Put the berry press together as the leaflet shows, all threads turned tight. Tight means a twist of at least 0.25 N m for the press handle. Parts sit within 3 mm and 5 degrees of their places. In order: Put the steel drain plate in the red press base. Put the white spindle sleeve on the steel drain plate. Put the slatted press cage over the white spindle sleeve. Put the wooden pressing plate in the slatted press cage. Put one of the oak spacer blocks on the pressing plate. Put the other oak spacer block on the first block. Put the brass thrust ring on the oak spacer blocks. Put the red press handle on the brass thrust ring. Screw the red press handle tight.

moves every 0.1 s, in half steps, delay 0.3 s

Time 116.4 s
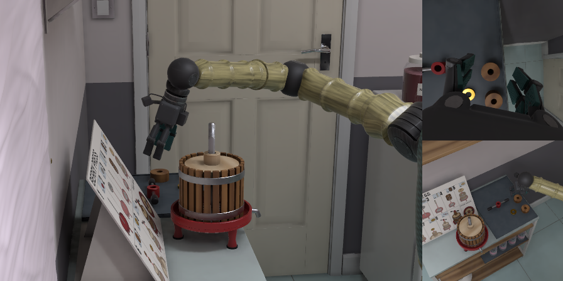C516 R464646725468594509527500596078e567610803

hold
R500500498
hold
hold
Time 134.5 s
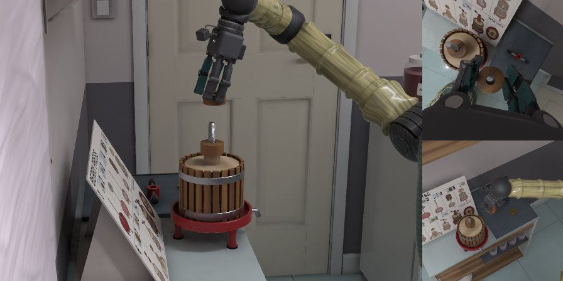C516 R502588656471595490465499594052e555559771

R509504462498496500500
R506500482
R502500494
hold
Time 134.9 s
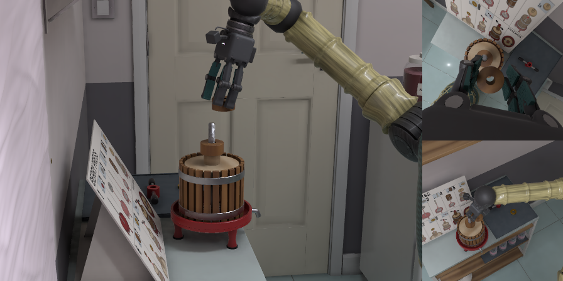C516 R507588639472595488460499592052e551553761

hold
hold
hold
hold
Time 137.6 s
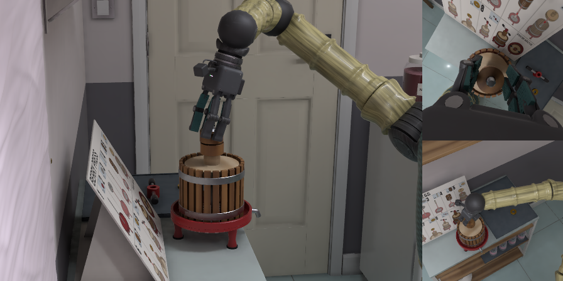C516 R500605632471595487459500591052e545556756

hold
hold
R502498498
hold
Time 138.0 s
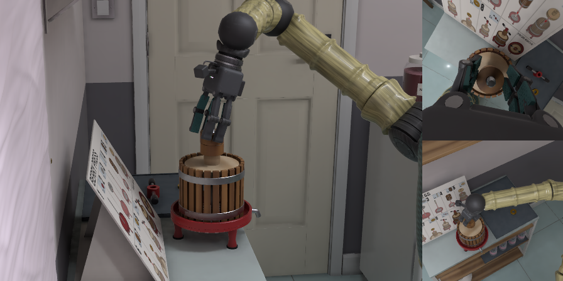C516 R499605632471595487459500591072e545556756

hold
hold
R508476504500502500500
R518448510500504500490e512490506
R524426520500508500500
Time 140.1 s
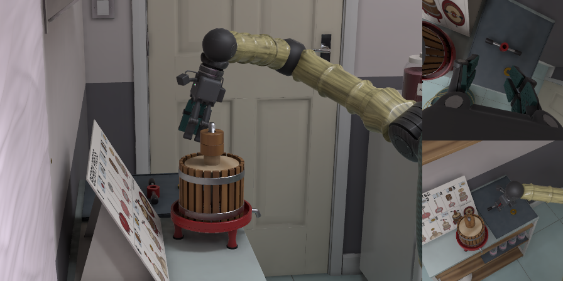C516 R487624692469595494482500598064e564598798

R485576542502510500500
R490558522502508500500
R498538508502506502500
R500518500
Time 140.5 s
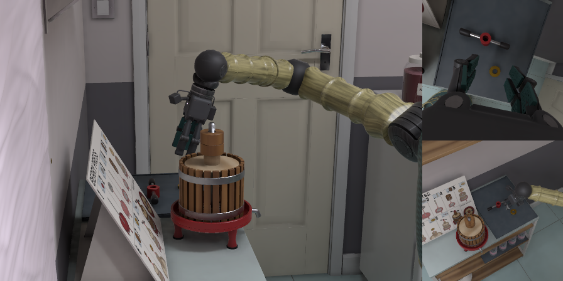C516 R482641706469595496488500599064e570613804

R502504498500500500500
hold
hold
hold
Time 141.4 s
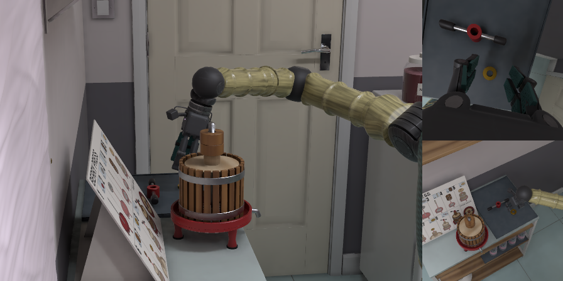C516 R481649708469595497491500600064e570615805

R500518500
R500538502
R498548502
R496546500
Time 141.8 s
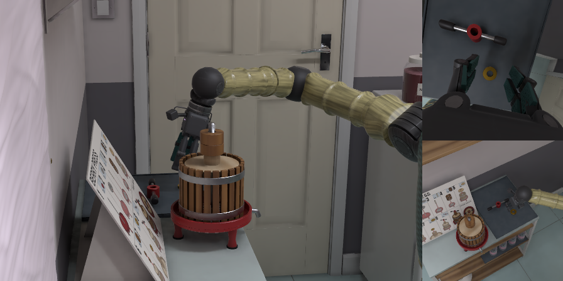C516 R481650708469595497491500600064e570615805

R496536498
R496524498
R498512500
hold
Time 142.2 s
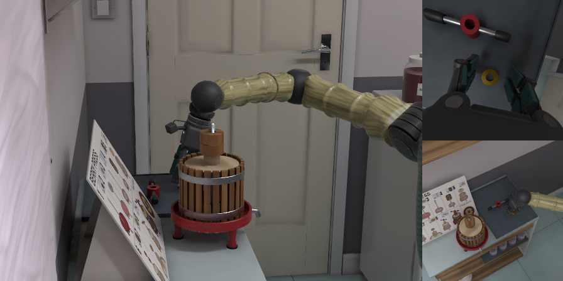C516 R480660709469595498491500600064e571617805

hold
R502498498500500500460
R502498498500500500460
R502498498500500500460
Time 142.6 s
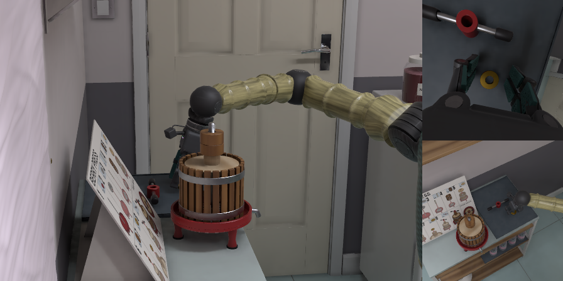C516 R480662709469595497491500600064e571618805

R500500500500500500460
R500500500500500500490
R500500500500500500490
R500500498500500500490
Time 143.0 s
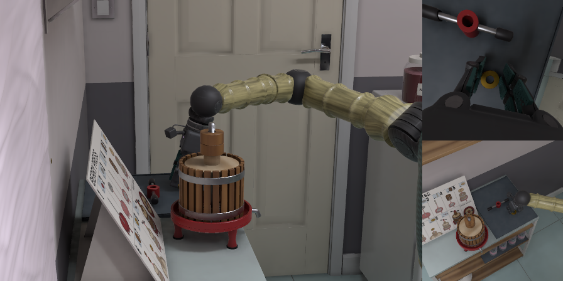C516 R480662709469595497491500600039e571618805

hold
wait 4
R502474500
R502448496
R506426480500494500500
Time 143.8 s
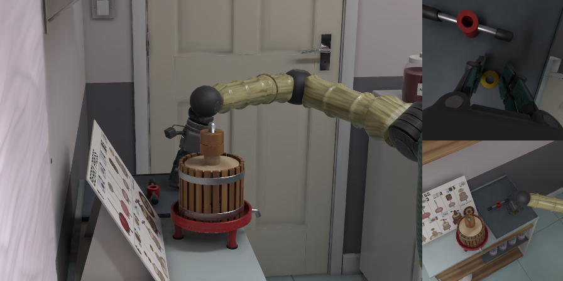C516 R480662709469595497491500600039e571618805

R513416462502490500500
R519412444502490500500
R521412436500492500500
R523412432500492500500
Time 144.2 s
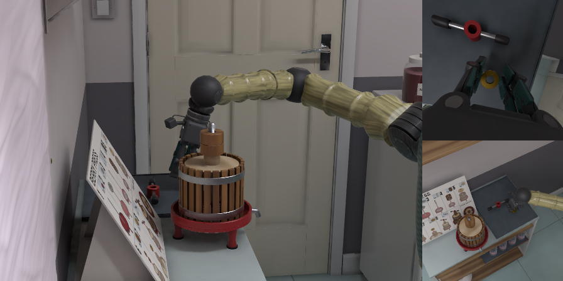C516 R480650706469595496488500599039e568612803

R523414434500492500500
R521414434498490500500
R521414434498490500500e477436462
R523414434500490500500
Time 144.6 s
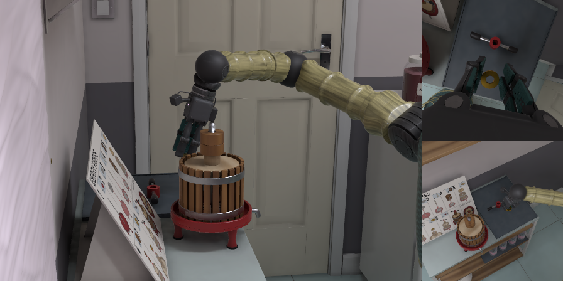C516 R485631693469595495482499598039e563596797

R523416434500490500500
R523414432500490500500
R525416432500492500500
R525422426498492500500
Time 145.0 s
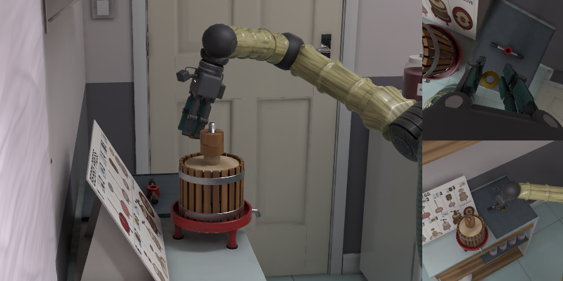C516 R490613678470595493475500597039e558581788

R529432420498490500500
R531446412500488500500
R533462405500488500500
R531480408500490500500e481454438
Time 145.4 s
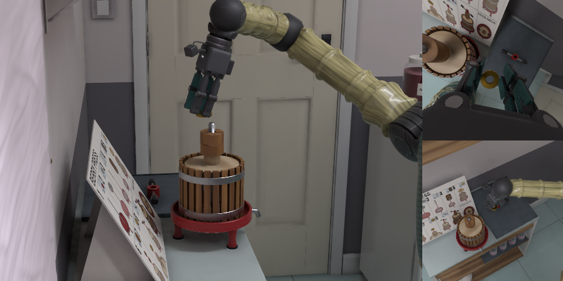C516 R495596663470595490469500595039e556565776

R529492418498492500500e481468444
R521500442498494500500
R513502464
R508502482
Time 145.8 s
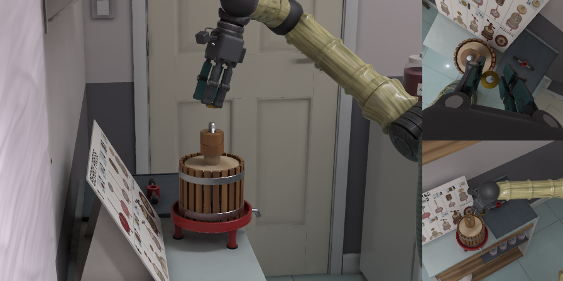C516 R502589643471595489461499592039e552554762

hold
hold
R500500500
hold
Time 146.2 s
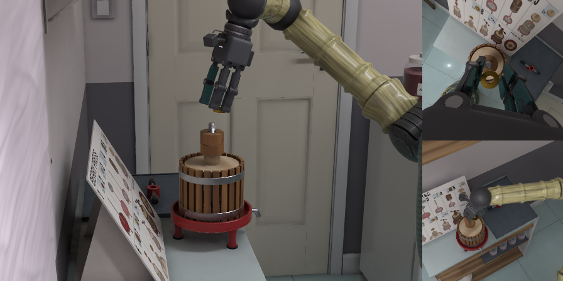C516 R505589636471595487459500591039e551552759

hold
hold
R486502486
R472506472
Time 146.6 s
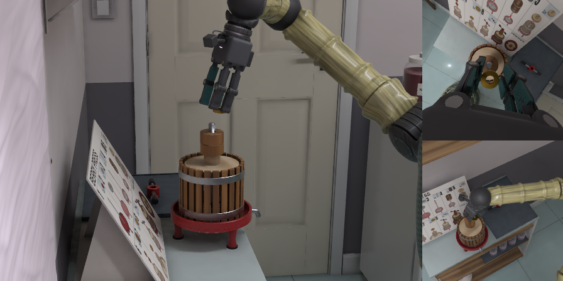C516 R504589636471595487459500591039e551552759

R472514472
R484516482
R494516494
R498518498
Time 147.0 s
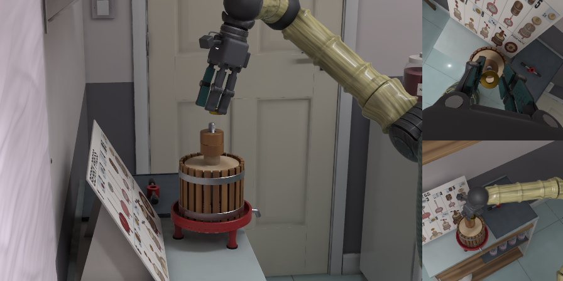C516 R501590632472595488459500591039e548551754

R502518498500498500500
R502516500
R502516500
R500516500
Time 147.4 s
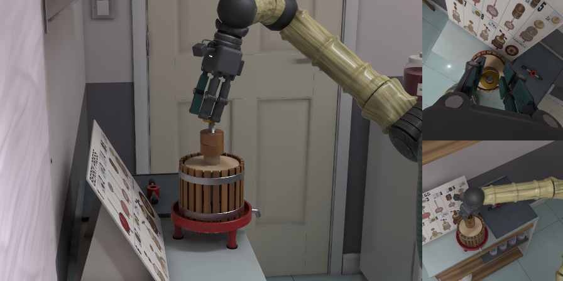C516 R499595631471595487459500591039e547552754

R500516500
R502516500
R502510500
hold
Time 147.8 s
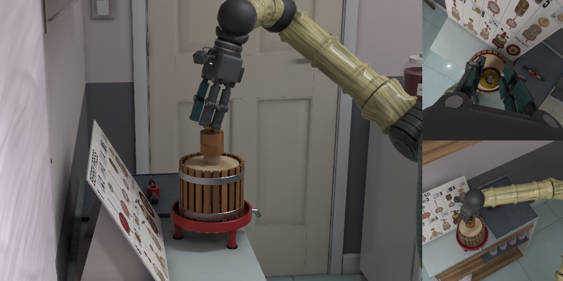C516 R499598631471595487459500591039e547553755

hold
R500502498500500500521
hold
hold
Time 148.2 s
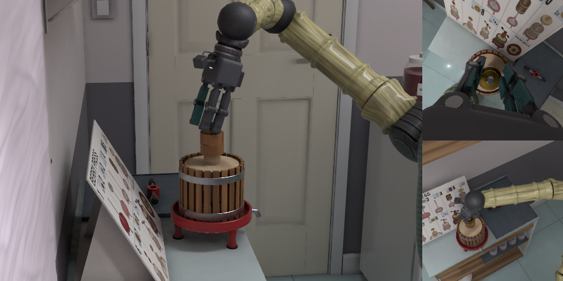C516 R499600631471595487459500591039e547554755

hold
hold
hold
hold
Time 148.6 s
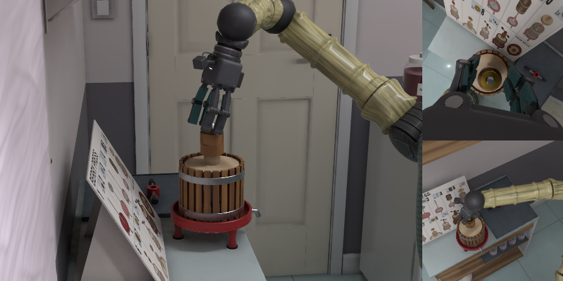C516 R499600631471595487459500591060e546554755

hold
R494480512504488498500
R484464526506476496500
R467470553508470496500
R453488575508470496500
R443502589508470496500
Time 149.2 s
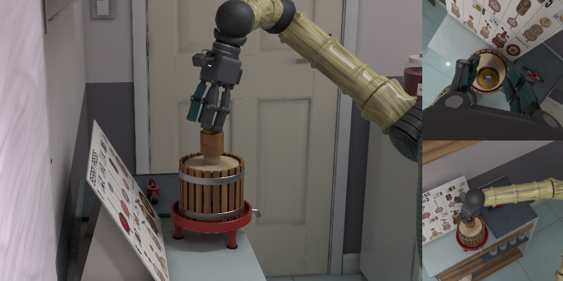C516 R497596634474596487451499587060e547554756

R443510591508470498500e501554550
R443512591508470498500
R441514591508470496500
R443516591508470496500
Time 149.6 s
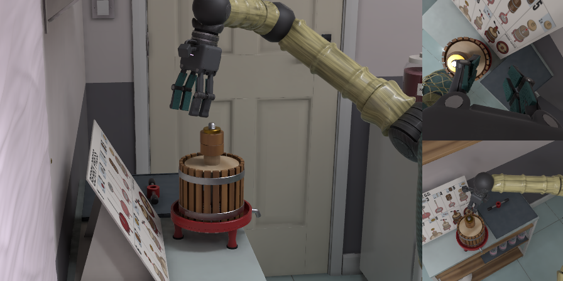C516 R486596652480597487432496573060e548564767

R445522587510468496500
R449532581510466496500
R453544575510466496500
R461556565510466498500
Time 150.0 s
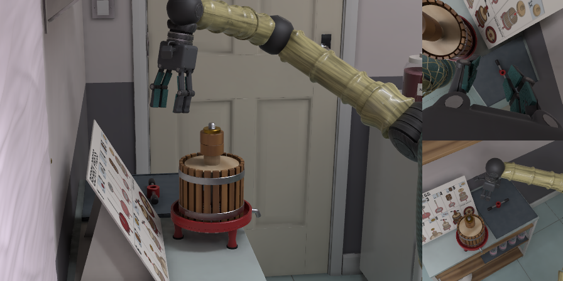C516 R474599672487598488417496555060e548573774

R469568555510464498500
R477580540510464496500
R482592528510464496500
R490600516510466496500
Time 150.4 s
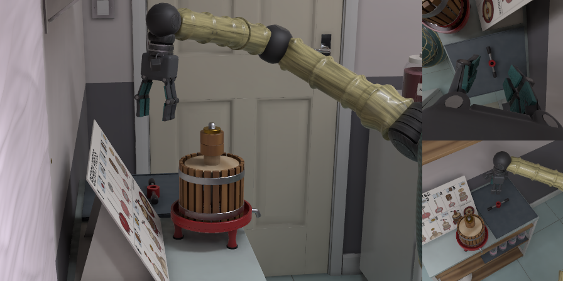C516 R465611686492599491405496531060e548581778

R498604508508468496500
R502598502508472498500e488534502
R502584500506476498500
R502560500504482498500
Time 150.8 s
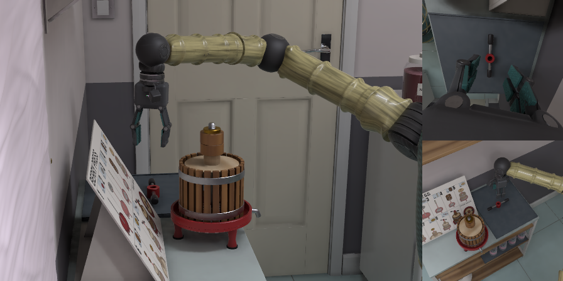C516 R462633691498600496400498505060e546587779

R502538500502488498500
R502518498502494500500
hold
hold
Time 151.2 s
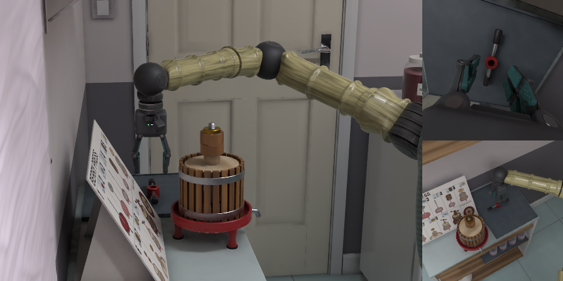C516 R462647691500600500400500490060e545592779

hold
hold
hold
hold
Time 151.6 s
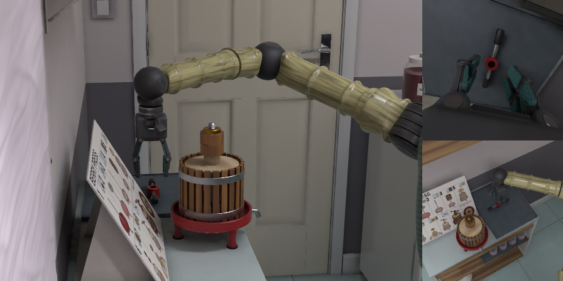C516 R462648691500600500401500490060e544592779

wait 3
R506520498500498500500
R508542496500496500500
R506552498500496500500
R504552500
R504540500
R502526498
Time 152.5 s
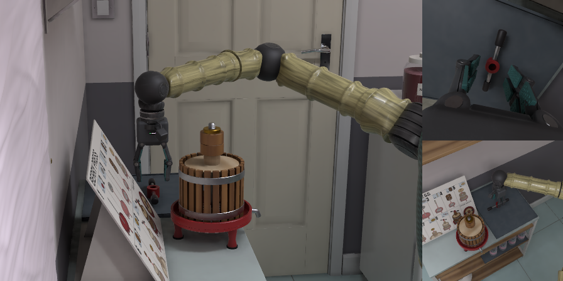C516 R463654690500600500401500488060e544594780

R500512498
hold
hold
R502498498500500500460
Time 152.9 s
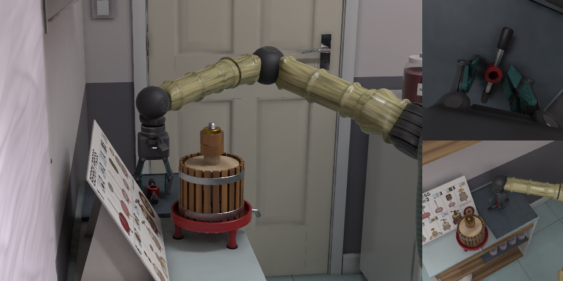C516 R463662690500600500401500487060e544596780

R502498498500500500460
R502498500500500500460
R500498500
hold
R500500498500500500460
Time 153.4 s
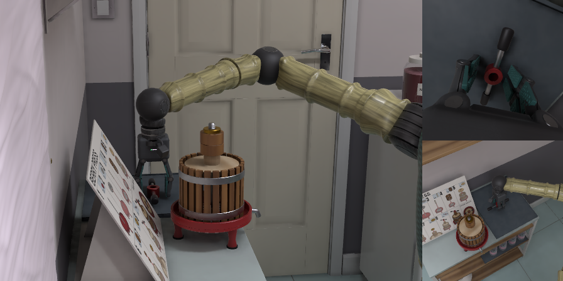C516 R463662690500600500401500487060e544596780

R502500498500500500463
hold
hold
hold
